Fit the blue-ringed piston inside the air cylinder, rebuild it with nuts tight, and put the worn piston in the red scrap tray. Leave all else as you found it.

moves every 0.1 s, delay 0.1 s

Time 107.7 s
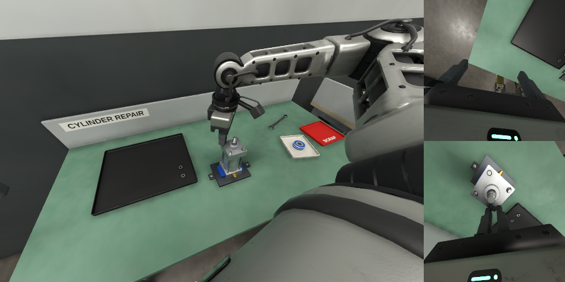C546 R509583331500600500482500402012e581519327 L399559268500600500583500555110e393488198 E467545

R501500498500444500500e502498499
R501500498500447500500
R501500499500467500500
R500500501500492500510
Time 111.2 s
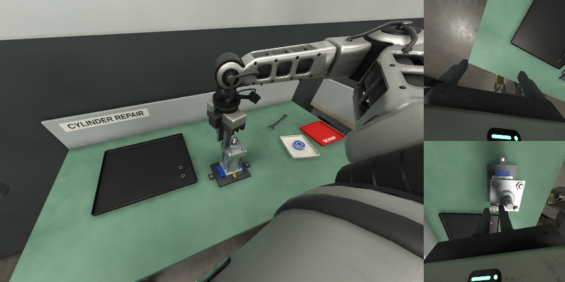C546 R510583330500600501559501419020e581519327 L399559268500600500583500555110e393488198 E467545

R499501501499546500500
R499501502500556500500e500497500
R500500503500556500500
R501499503500556500500
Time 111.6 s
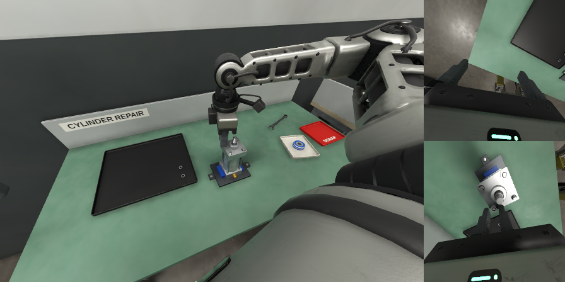C546 R509583331500600500509500400020e581519327 L399559268500600500583500555110e393488198 E467545

R501500502500557500500
R501500502500557500500e502497499
R502500501500556500500
R502500501500556500500
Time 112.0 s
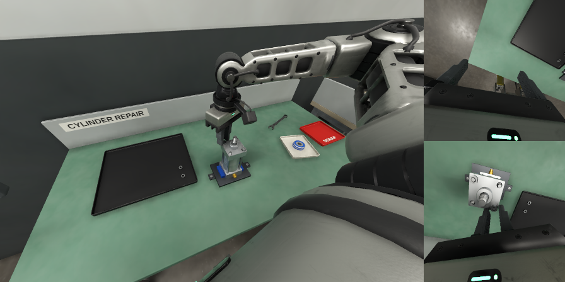C546 R510583332500600500432500427020e581519327 L399559268500600500583500555110e393488198 E467545

R502501501500553500500
R501500501500533500500
R500500500500508500480
R499500499500479500500e499497500
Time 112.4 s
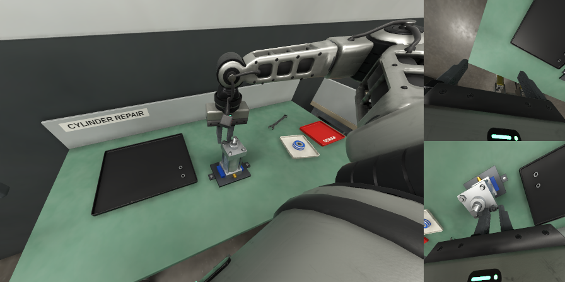C546 R510583332500600500401500488020e582519327 L399559268500600500583500555110e393488198 E467545

R498500499500456500500
R498500499500445500500
R498500498500444500500
R499500498500444500500e497500501
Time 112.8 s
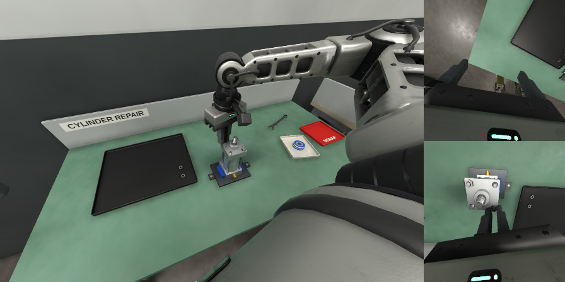C546 R510583332500600500427500431012e582519327 L399559268500600500583500555110e393488198 E467545

R499500498500443500500
R499500498500443500500
R500500498500444500500e500500500
R500500498500444500500
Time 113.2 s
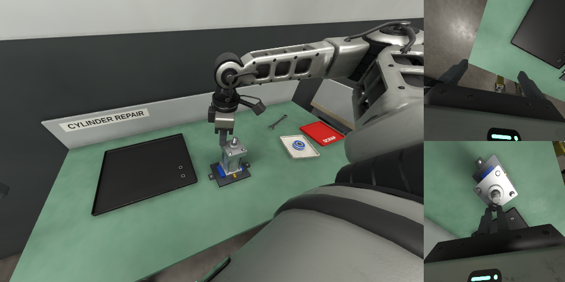C546 R509583331500600500502500400012e581520327 L399559268500600500583500555110e393488198 E467545

R501500498500447500500
R501500499500466501500
R500500500500492500510
R500500501500522500508e498497500
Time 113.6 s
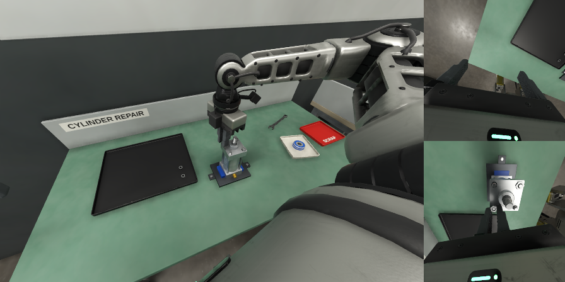C546 R510583330500600500559500419015e582520327 L399559268500600500583500555110e393488198 E467545

R499500502500544500500
R499500502500554500500
R500500502500556500500
R501500503500557500500e501497499
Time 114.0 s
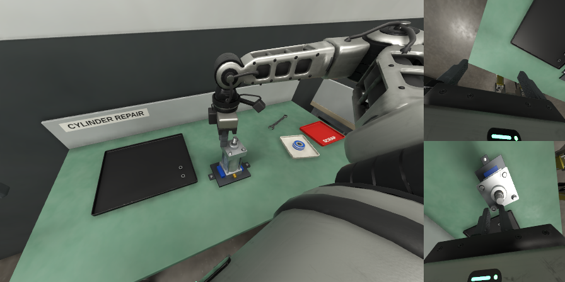C546 R509583331500600500499500400020e581520327 L399559268500600500583500555110e393488198 E467545

R501500503500557500500
R501499502500556500500
R502500501500556500500
R502500501500557500500e501497499
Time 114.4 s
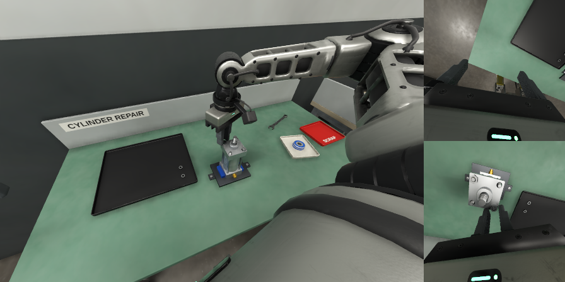C546 R510583332500600500425500434020e581519327 L399559268500600500583500555110e393488198 E467545

R502500501500553500500
R501500500500533500500
R500501500500508500480
R499500500500479500500
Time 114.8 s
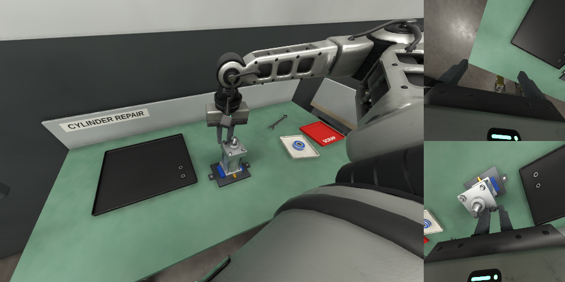C546 R511583332500600500401500487020e582519327 L399560268500600500583500555110e393488198 E467545

R498499499500456500500
R498500499500445500500e497499501
R498500499500443500500
R499500498500444500500
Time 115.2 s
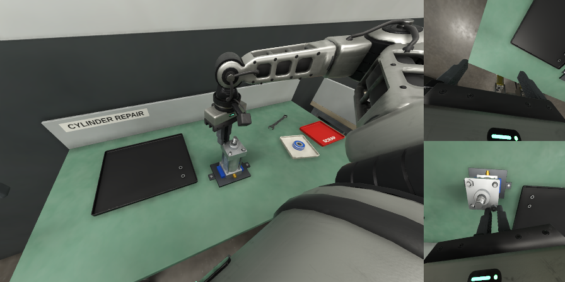C546 R510583332500600500427500431014e581519327 L399560268500600500583500555110e393488198 E467545

R499500498500444500500
R499500498500443500500e501499500
R500500498500443500500
R500500498500444500500
